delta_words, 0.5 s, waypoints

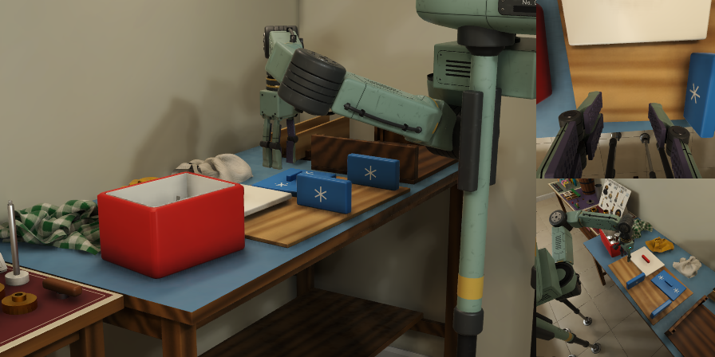R 22 441 1863, 0 100 0, 64 1 77, 50. Base. Camera 596, 0 25 97, 100 2 0

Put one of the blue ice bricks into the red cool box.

R right 96 down 23 away 98 ccw 2 close 3 B500500500
